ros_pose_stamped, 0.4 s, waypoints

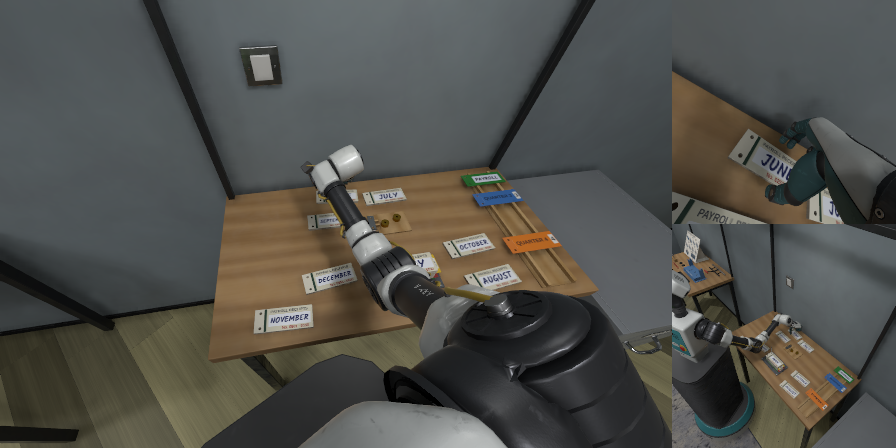R 611 -440 38, 0 0 -100, 86 -51 0, 64, tips 15 7 125, 24 86 126, 6 86 126, -9 40 66, -21 39 59. Base. Head -34 49. Camera 82 -69 659, 52 -36 -78, -56 -83 1
pose: {position: {x: 0.6106, y: -0.4405, z: 0.0377}, orientation: {x: 0.870, y: 0.493, z: 0.000, w: 0.002}}
gripper: {position: 0.0640}
thumb: {thumb_x: 0.0145, thumb_y: 0.0073, thumb_z: 0.1248}
index: {index_x: 0.0240, index_y: 0.0862, index_z: 0.1256}
middle: {middle_x: 0.0063, middle_y: 0.0863, middle_z: 0.1255}
ring: {ring_x: -0.0095, ring_y: 0.0396, ring_z: 0.0660}
little: {little_x: -0.0214, little_y: 0.0393, little_z: 0.0594}
base: {forward: 0.0000, left: 0.0000, turn_left: 0.000}
head: {pan: -0.598, tilt: 0.849}

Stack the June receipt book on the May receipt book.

pose: {position: {x: 0.6139, y: -0.4427, z: 0.0117}, orientation: {x: 0.866, y: 0.499, z: 0.000, w: 0.004}}
gripper: {position: 0.0512}
thumb: {thumb_x: 0.0145, thumb_y: 0.0162, thumb_z: 0.1248}
index: {index_x: 0.0240, index_y: 0.0772, index_z: 0.1256}
middle: {middle_x: 0.0063, middle_y: 0.0813, middle_z: 0.1256}
ring: {ring_x: -0.0095, ring_y: 0.0395, ring_z: 0.0652}
little: {little_x: -0.0210, little_y: 0.0394, little_z: 0.0595}
base: {forward: 0.0000, left: -0.0001, turn_left: 0.000}
head: {pan: -0.597, tilt: 0.849}
